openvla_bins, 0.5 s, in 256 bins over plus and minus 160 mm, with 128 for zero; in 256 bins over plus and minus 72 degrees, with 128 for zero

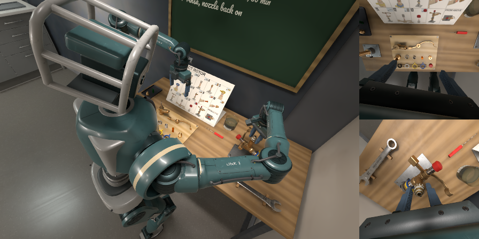R 382 96 859, -6 67 74, -38 -70 61, 35. L -4 -166 902, -7 68 73, 65 59 -48, 110. Base. Camera 850, 7 -68 -73

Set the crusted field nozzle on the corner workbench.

128 128 128 125 160 163 1 128 128 128 128 128 128 255 128 128 128
